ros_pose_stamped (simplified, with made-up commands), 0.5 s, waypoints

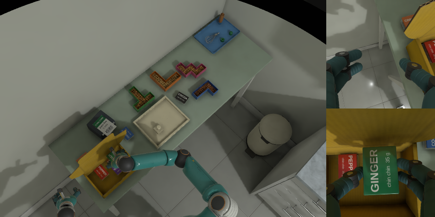R 581 -60 124, 47 0 -88, 0 -100 0, 47, tips 0 -33 146, 12 32 147, -12 32 147. L 596 225 154, 55 -19 -82, -33 -94 0, 58, tips 0 39 146, 12 -37 147, -12 -37 147. Base. Camera 162 94 1714, 26 -31 -91, -68 -73 5
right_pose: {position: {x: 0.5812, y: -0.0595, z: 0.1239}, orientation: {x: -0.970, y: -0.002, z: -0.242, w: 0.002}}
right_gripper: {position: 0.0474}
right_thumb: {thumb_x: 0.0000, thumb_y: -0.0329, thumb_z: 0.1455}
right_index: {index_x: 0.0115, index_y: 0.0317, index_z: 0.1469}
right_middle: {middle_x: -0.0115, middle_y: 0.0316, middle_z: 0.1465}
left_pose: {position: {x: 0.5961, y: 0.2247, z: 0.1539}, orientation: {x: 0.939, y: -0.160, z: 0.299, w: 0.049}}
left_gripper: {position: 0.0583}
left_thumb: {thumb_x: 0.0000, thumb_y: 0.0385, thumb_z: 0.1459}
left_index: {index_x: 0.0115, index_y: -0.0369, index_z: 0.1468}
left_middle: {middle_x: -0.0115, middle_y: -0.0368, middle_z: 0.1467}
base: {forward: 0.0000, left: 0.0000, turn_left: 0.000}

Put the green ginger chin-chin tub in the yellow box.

right_pose: {position: {x: 0.5853, y: -0.0575, z: 0.1087}, orientation: {x: -0.970, y: -0.002, z: -0.242, w: 0.002}}
right_gripper: {position: 0.0330}
right_thumb: {thumb_x: 0.0000, thumb_y: -0.0233, thumb_z: 0.1436}
right_index: {index_x: 0.0115, index_y: 0.0240, index_z: 0.1458}
right_middle: {middle_x: -0.0115, middle_y: 0.0240, middle_z: 0.1449}
left_pose: {position: {x: 0.5961, y: 0.2247, z: 0.1535}, orientation: {x: 0.939, y: -0.160, z: 0.299, w: 0.049}}
left_gripper: {position: 0.0587}
left_thumb: {thumb_x: 0.0000, thumb_y: 0.0379, thumb_z: 0.1460}
left_index: {index_x: 0.0115, index_y: -0.0369, index_z: 0.1469}
left_middle: {middle_x: -0.0115, middle_y: -0.0368, middle_z: 0.1468}
base: {forward: -0.0002, left: 0.0004, turn_left: 0.000}
